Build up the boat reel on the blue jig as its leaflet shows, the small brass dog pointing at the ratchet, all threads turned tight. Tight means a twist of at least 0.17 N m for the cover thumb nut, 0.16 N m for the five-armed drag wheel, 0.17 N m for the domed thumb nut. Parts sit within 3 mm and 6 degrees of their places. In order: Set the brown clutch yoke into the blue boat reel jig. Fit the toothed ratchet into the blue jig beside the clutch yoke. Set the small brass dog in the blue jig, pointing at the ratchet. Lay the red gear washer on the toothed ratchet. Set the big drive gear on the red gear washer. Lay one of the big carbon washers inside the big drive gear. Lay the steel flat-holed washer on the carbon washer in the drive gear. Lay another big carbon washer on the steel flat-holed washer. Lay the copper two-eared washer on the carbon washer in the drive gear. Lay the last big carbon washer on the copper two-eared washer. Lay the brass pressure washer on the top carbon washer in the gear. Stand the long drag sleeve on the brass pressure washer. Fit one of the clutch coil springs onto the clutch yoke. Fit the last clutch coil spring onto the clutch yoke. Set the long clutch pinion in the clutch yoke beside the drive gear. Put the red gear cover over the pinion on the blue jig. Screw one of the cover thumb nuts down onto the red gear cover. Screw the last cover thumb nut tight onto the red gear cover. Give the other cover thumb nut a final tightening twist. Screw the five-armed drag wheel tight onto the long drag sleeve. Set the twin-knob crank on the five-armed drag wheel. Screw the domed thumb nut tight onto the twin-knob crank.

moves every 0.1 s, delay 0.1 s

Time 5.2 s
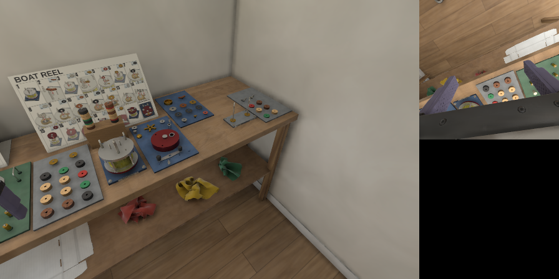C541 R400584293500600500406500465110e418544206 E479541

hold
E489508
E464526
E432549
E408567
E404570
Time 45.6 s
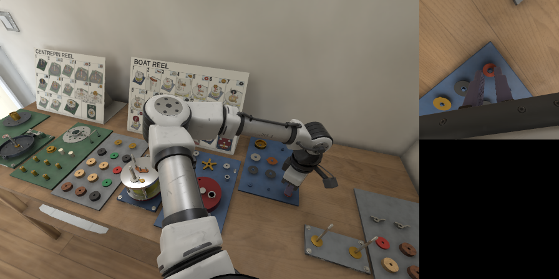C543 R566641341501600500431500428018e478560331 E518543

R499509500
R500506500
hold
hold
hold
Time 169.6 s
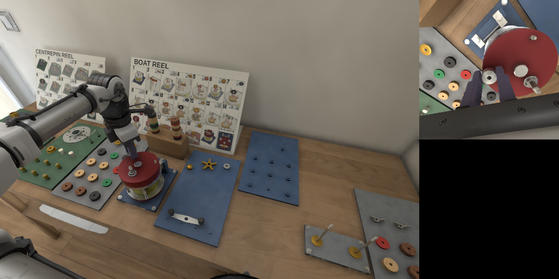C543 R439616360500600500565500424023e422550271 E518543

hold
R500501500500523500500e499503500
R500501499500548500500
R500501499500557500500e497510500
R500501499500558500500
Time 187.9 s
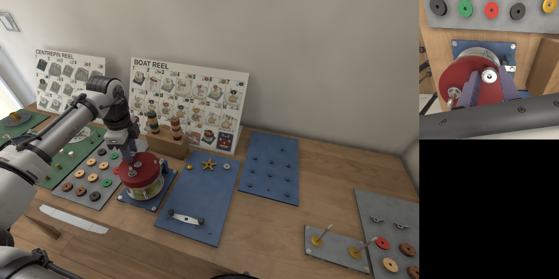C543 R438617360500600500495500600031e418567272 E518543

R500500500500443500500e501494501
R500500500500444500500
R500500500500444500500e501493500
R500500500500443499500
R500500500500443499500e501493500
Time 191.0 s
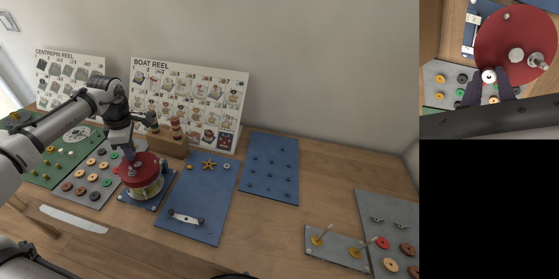C543 R438617360500600500505500400023e420555271 E518543

R500500500500556500500e498508500
R500500500500557500500
R500500500500557500500e499507501
R500500500500556500500
R500500500500556500500e499506500
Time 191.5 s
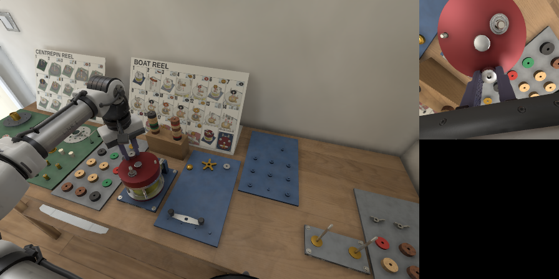C543 R438617360500600500416500446023e419560271 E518543

R500500500500557500500
R500500500500557500500e499506500
R499500500500556500500
R499500500500556500500e499506499
R499500500500556500500e500502501
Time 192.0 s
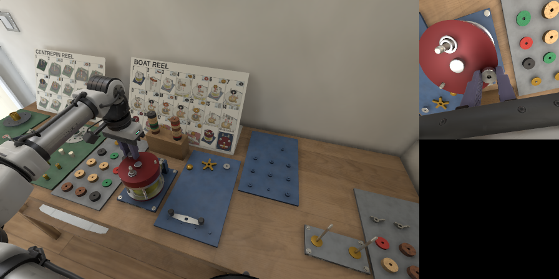C543 R438617360500600500412500547023e419564272 E518543

R499500500500556500500
R499500500500557500500e499506499
R499499500500557500500
R499499500500556500500e500503501
R499500500500557500500
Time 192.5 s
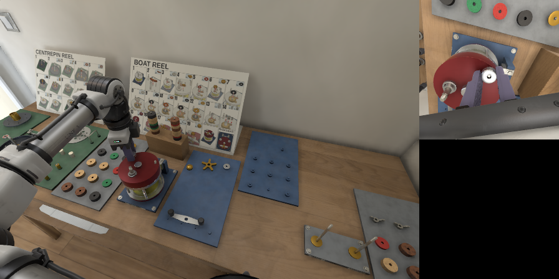C543 R438617360500600500497500600023e418567272 E518543

R500500500501558500500e500502501
R501500500500553500500
R501500499500534500500
R500500499500513500500
hold
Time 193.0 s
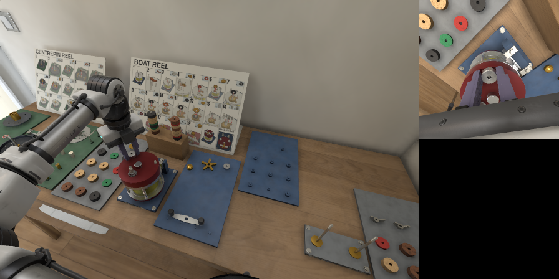C543 R439617360500600500577500564024e418569272 E518543

hold
R500500500500513500500
R500500500500526500500e500500500
R500500500500531500500
R500500500500530500500
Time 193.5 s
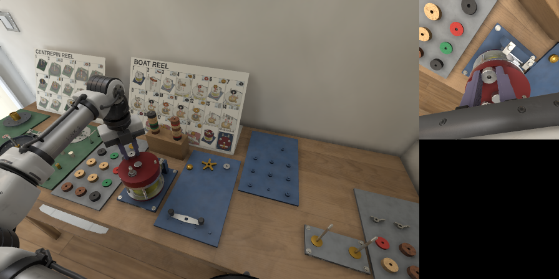C543 R438617360500600500588500547024e418569272 E518543

R500500500500520500500
hold
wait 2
R499500500500500500513
hold
hold
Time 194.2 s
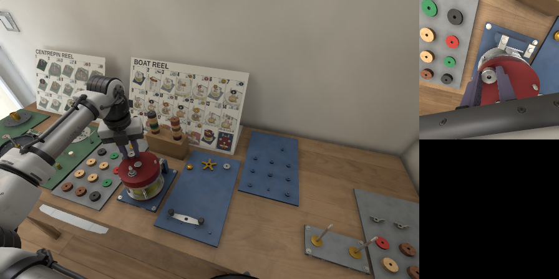C543 R438617360500600500598500520024e418570273 E518543

hold
hold
hold
R501496500
R501490500e501491501
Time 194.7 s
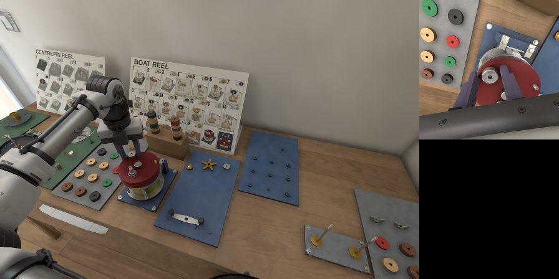C543 R438617360500600500598500520037e418570273 E518543

R503486500
R508487501
R518491503500497500500
R531498504500491500500
R540503505500484500500e505497514
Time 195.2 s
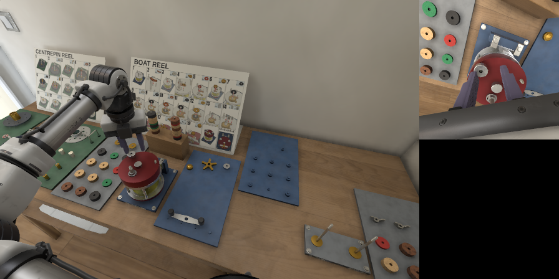C543 R444611361500600500597500524037e419566274 E518543

R542506506500477500500e507496518
R542507506500472500500e508499520
R541508506500470499500e508499519
R540509506500469499500
R539509505500469500500
